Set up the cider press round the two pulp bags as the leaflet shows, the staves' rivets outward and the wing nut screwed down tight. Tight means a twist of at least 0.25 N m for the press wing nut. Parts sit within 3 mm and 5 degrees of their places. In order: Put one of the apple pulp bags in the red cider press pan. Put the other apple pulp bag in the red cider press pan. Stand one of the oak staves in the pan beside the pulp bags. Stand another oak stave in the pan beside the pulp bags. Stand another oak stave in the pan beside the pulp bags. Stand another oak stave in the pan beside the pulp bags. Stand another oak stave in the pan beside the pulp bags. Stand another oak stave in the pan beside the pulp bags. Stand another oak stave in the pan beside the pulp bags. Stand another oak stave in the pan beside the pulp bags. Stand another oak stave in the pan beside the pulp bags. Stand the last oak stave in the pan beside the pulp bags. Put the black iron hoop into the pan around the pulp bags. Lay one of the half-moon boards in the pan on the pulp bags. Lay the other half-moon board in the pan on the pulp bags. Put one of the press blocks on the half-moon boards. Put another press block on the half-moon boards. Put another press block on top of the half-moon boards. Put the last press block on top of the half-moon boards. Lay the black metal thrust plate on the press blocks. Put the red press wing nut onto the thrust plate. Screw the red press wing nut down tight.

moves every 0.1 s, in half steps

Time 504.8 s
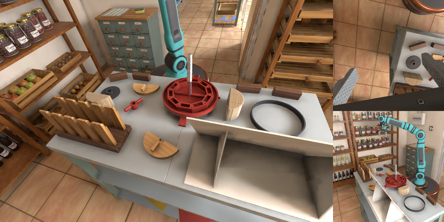C548 R379529454500600500599500511110

R502498502500500500462
R504504494498496500500
R509516481498492500500
R515540457496482500500
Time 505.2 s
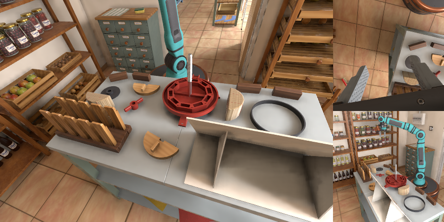C548 R380530452500600499599500514072

R524566430494470498500
R529586408490460499500
R532596398490456497500
R536598394488454497500
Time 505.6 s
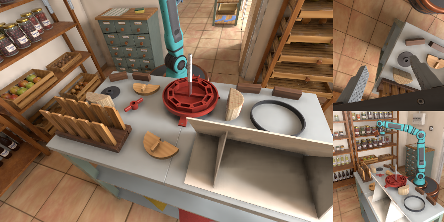C548 R384545437501600495594500535072

R536600392490454495500
R536600392488454495500
R536600392490454493500
R536600392490454493500
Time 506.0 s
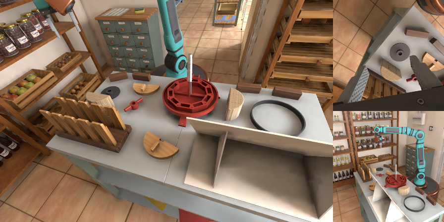C548 R390562418507599491581500559072

R538600392490454493500
R536602392490454493500
R538602394491454490500
R536602394491454490500
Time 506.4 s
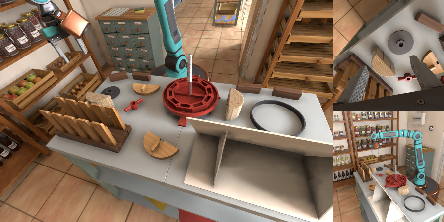C548 R396579400514598489562500578072

R536604396493456490500
R534606400493458490500
R534606404493458490500
R527594422496466492500
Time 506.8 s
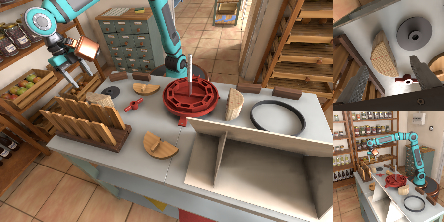C548 R402598383522597491541500591072

R521574445496474494500
R512546471
R507522488
hold
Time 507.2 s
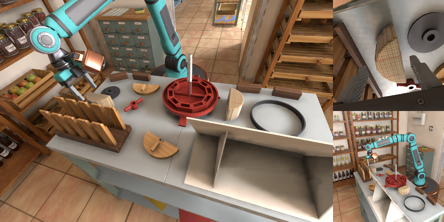C548 R404606377524597491533500594072

R502500500500500500500
R502496502
hold
R500508504500498500500
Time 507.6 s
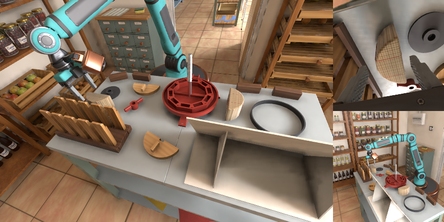C548 R404606377524597492533500595072

R500526504
R500540502
R502542502500498500500
R502530502
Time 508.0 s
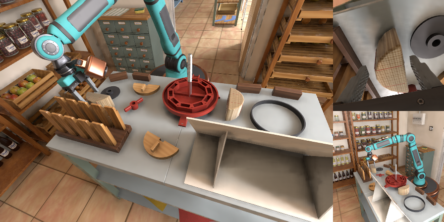C548 R404613377525597492531500595072

R502516502500498500460
R500504502500500500460
R500498502500500500460
R500498502498500502490
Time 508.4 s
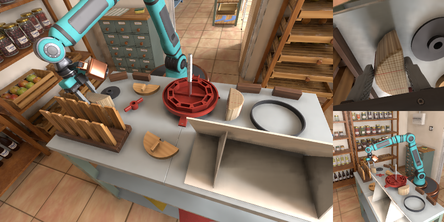C548 R404614377525597492531499595052

R500498502498500502490
R504490502500500500490
R506476502500500500500
R530460498
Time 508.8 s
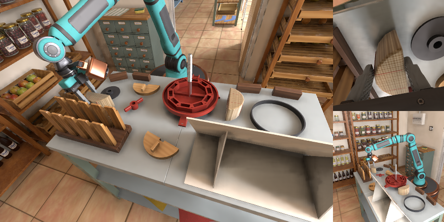C548 R404613377524597492531500595052

R562444494
R600440490
R626440489
R639444486
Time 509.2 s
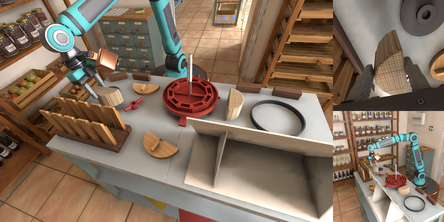C548 R420604375524597492531500595052

R645446485
R647450485
R649454485
R649454485
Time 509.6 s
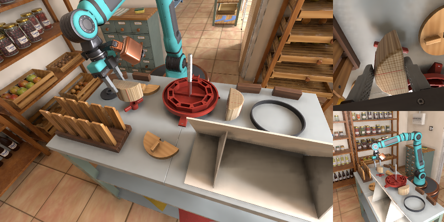C548 R444596373524597492531500595052

R651456483
R651458483
R651462483
R651466485
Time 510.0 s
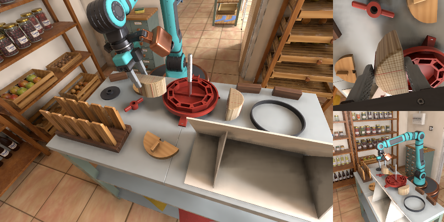C548 R470590370524597492531500595052

R653472485
R649486485
R641502486
R614518489
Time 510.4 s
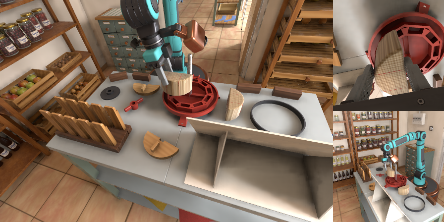C548 R491588368524597492531500595052

R576530494
R538528498
hold
hold
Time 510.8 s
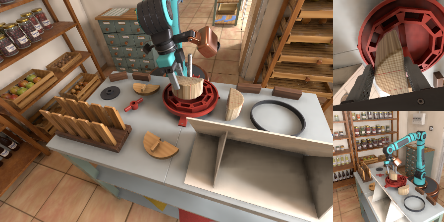C548 R501594367524597492531500595052

R500498502
hold
hold
hold
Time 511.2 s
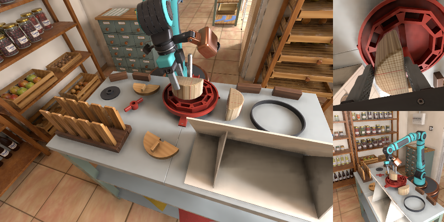C548 R501594367524597492531500595052

hold
R500494502
R500492504
hold
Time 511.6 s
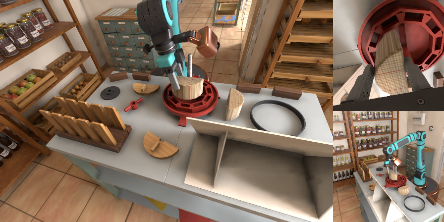C548 R501593367524597492531500595052

hold
hold
R502498502
R510506503500500498500
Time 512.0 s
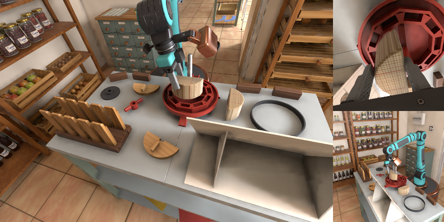C548 R501593367524597492531500595052

R516516507
R516524507
R510526507500500498500
R504530504
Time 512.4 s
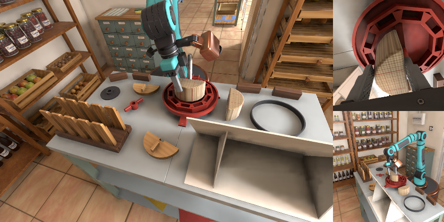C548 R503598368525596492531500595052

R500532504
R500528502
R500522502
hold
